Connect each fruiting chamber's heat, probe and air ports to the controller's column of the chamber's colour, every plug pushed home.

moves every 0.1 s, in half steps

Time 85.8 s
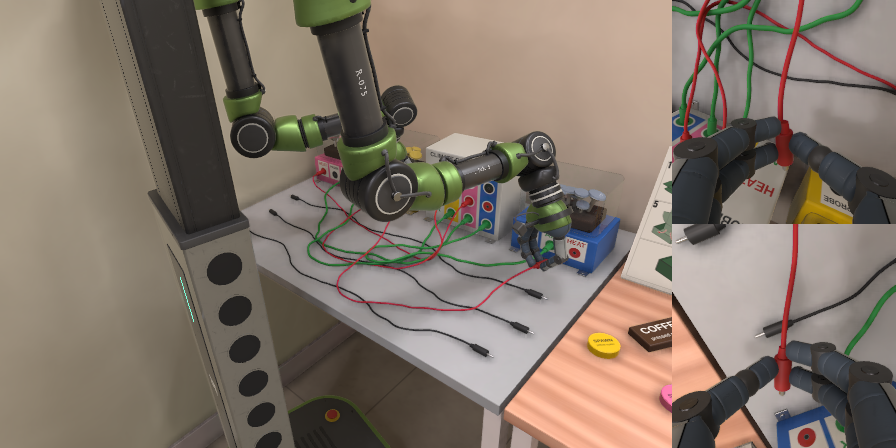C530 R595654462499599510449491586005t500487644i512510646m488510646e511587431 L534643535528596494422527557006t500512644i512490645m488490646e447588519

R560504547504462497500 L632496427499530506500
R565510548504462497500 L632502427499526506500
R567520548504464499500 L630508427499526506500
R563532541502468500500 L625520430498524502500
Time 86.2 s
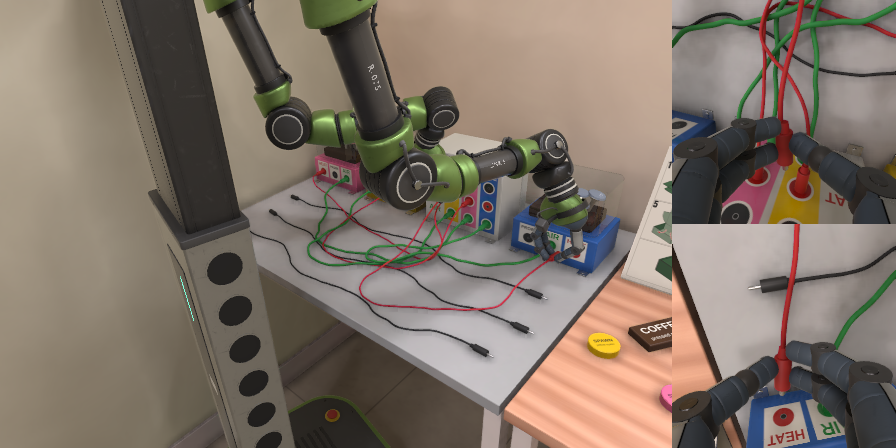C530 R606656469497599511432490573005t500487644i512510646m488510646e520585436 L556643523523597490431524569006t500512644i512490645m488490646e468584518

R555542532502474500500 L614530439500520500500
R541542522 L590540458500514498500
R528536517502492498500 L564540475
R514522509 L535530491500504498500
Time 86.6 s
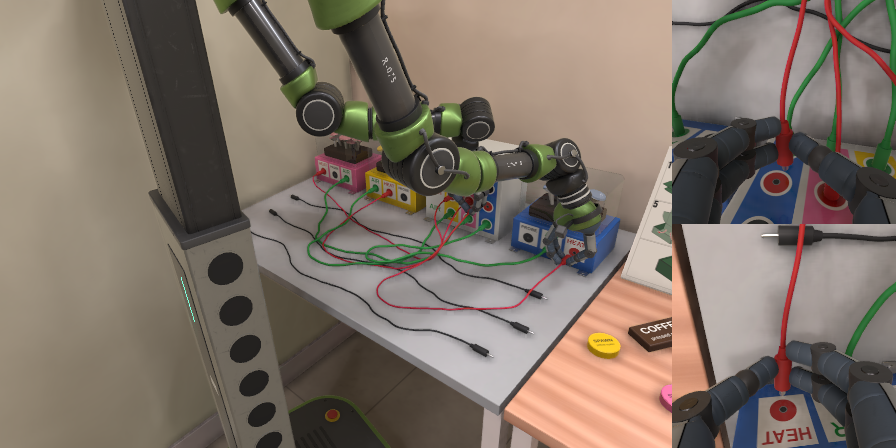C530 R614663474496599512425489565005t500487644i512510646m488510646e529582440 L572649515522597487438524575006t500512644i512490645m488490646e485577515

hold
hold
L498500500
hold
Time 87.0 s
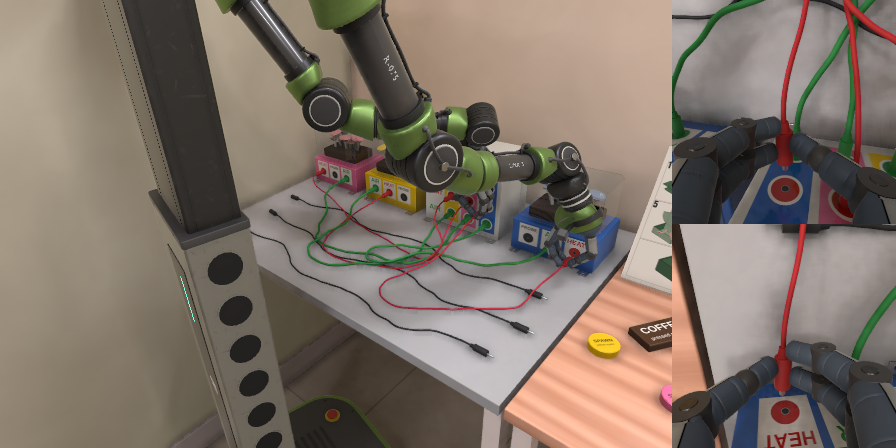C530 R615664474496599512424489564005t500487644i512510646m488510646e530581441 L574651515522597487438524575006t500512644i512490645m488490646e488576515

hold
R504498509500494500500 L506500511502504498500
R509498516500488500500 L514500520502508498500
R514498522 L519500525502508498500
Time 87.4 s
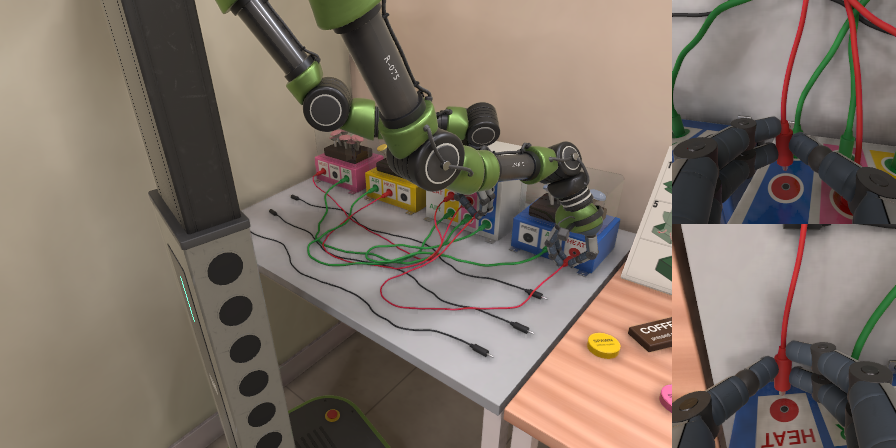C530 R616664475496599512423489563005t500487644i512510646m488510646e531581442 L575652516523597487440524576006t500512644i512490645m488490646e489575515

R514498520 L517498523
R513498516 L514498518
R511498512 L511498514
R508498509 L506498509
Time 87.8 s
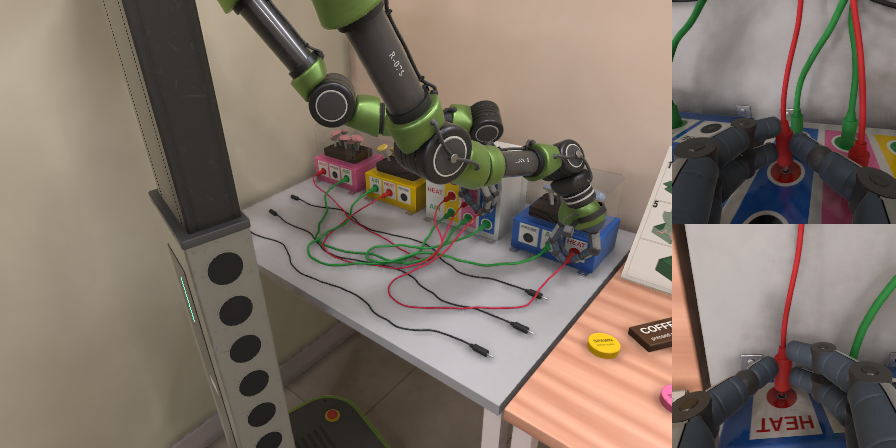C530 R618665478495599512421489560005t500487644i512510646m488510646e534579444 L578652519523597487442524578006t500512644i512490645m488490646e492574516

R506496509 L506498509
R508496511 L506496511
R509496513500500498500 L511496512502500498500
R511496516 L513496516
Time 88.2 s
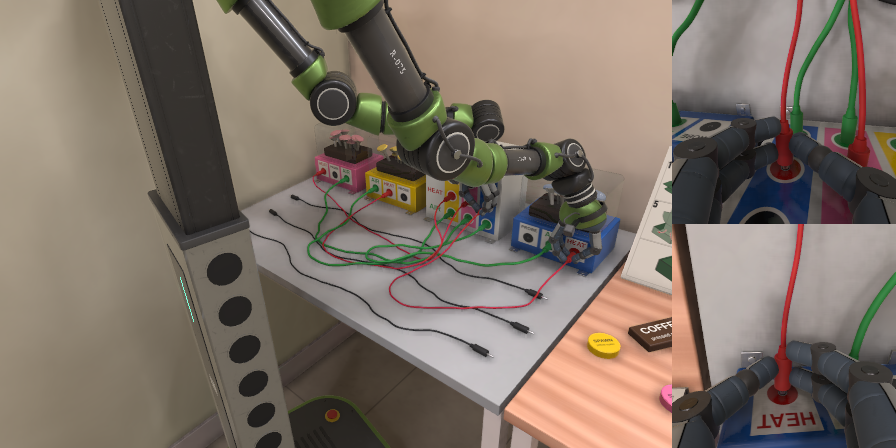C530 R619665479495599511421489561005t500487644i512510646m488510646e536578445 L579652520522597487442524578006t500512644i512490645m488490646e493573517

R514494518 L516496517
R516494517 L516496519
R518494519 L518494519
R518496521 L518496521
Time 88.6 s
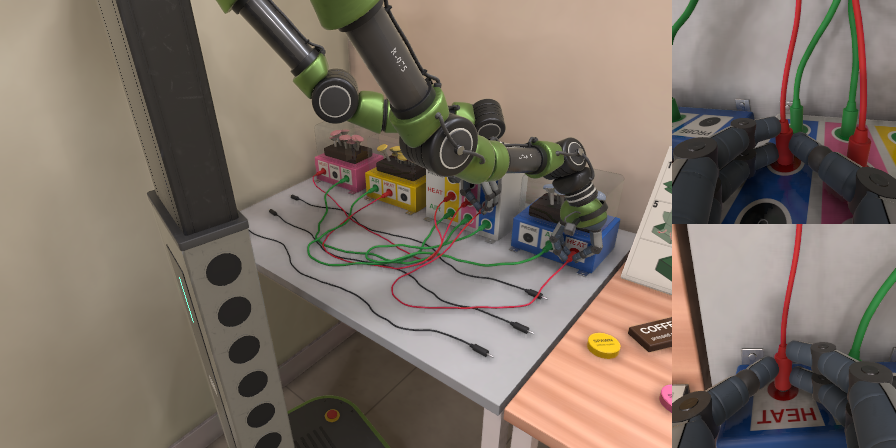C530 R620664479495599511421490561005t500488644i512510646m488510646e538576446 L580651521523597487442524578006t500512644i512489645m488490646e495572517

R519496523 L516498517
L516498517
hold
R508498511 L510500510
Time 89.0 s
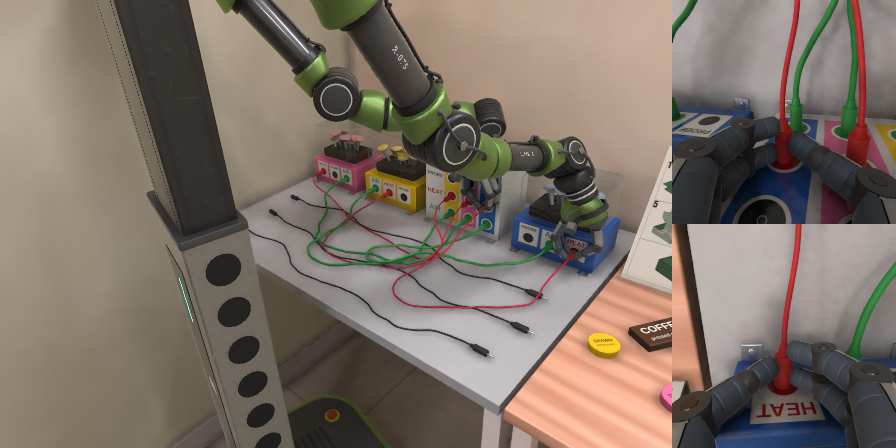C530 R620664480495599511421490561005t500488643i512510646m488510646e539575447 L580651521522597487442524578006t500512643i512489646m488490646e495571517

R501498504 L503500504
R498500500 L498500500
R496500499 L498500498
R496498499 L498500498
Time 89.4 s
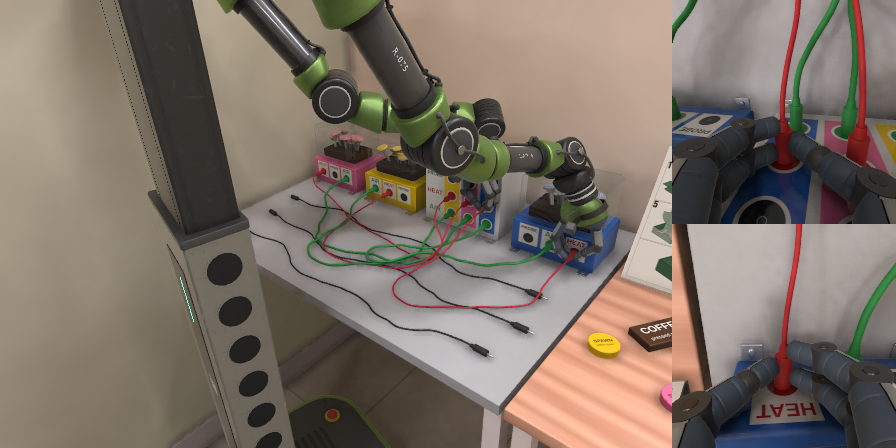C530 R620664480496599511421490560005t500488643i512510646m488510646e538577446 L580651521523597487442524578006t500512643i512489645m488490646e494572517

L498500498500500500500
L498500500
hold
hold
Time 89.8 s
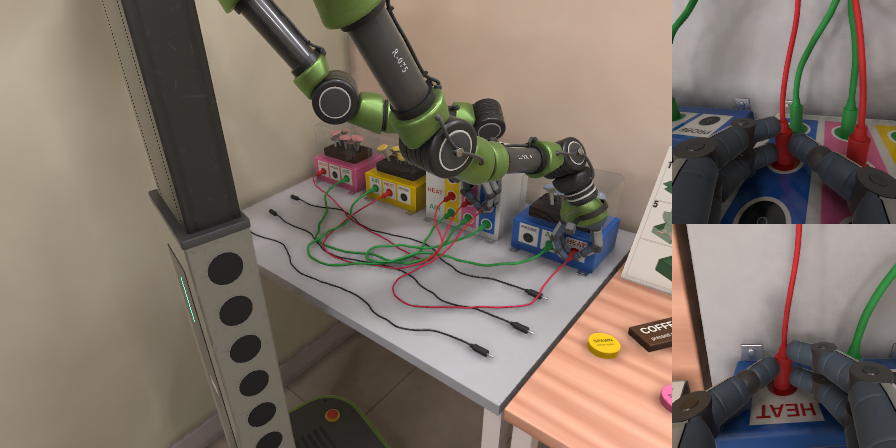C530 R620664480496599511421490561005t500488643i512510646m488510646e537577445 L580651521523597487442524578006t500512643i512489646m488490646e493572517

R498500500t500516493i500487494m500485493 Lt500484493i500513495m500514494
R500496500498500500500t500507497i500495497m500494496 L496496503t500493497i500505498m500505497
R497482496t500496501i500505500m500504499 L490480502t500504501i500496501m500496500
R495466493t500493502i500508501m500508500 L476462503500498500500t500508502i500493501m500492500
R483454485500508500500t500492502i500508501m500508500 L445448511500494500500t500508502i500492501m500492501
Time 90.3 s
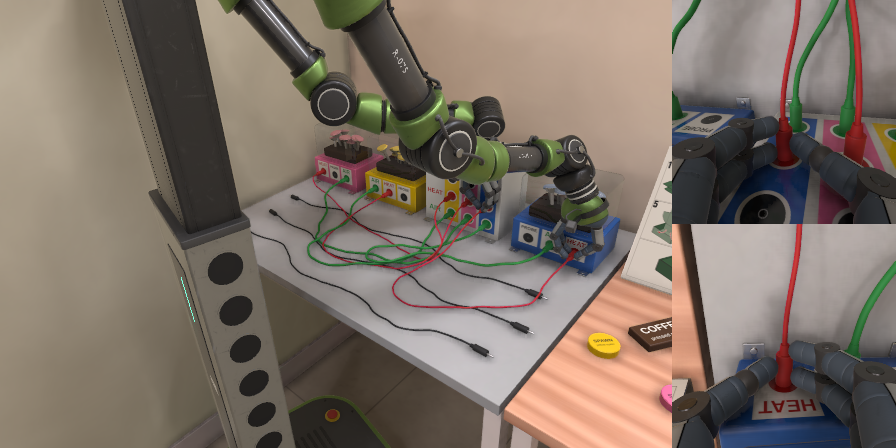C530 R620662479496599511421490561011t500485644i512514646m488513646e536578445 L579649521523597487442524578011t500515644i512486646m488487646e491574517

R469452480500516500500i500505501m500506501 L412446519500486502500i500495500
R460460475498528500500t500498500 L385458537498478502500t500502500i500498500m500498500
R459470478498536500500 L372474552498472502500
R461482479498542500500 L366490567498468500500
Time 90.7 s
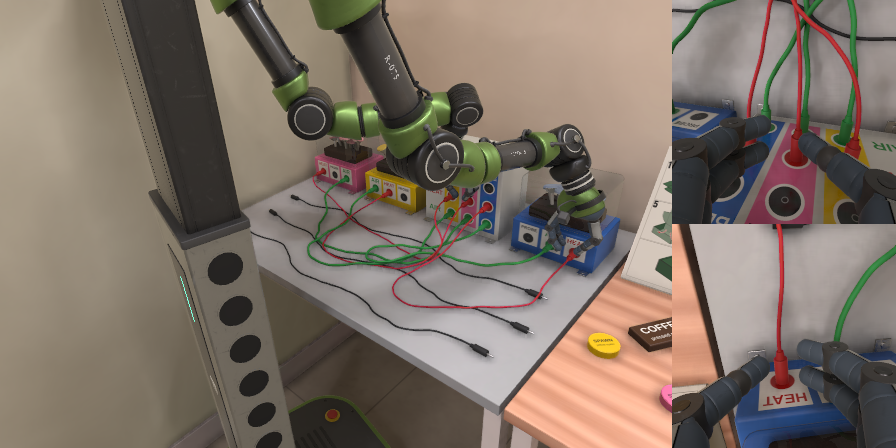C530 R615656476497599511429490570021t500480645i512518647m488519646e530581442 L564642526523597489434524572022t500520645i512482647m488482647e476582519

R466490480498546500500 L368500575499464496500
R468494482498546500500 L369504581501462494500
R468496482498546500500 L372506582501460494500
R468496482498546500500 L372508582501458494500
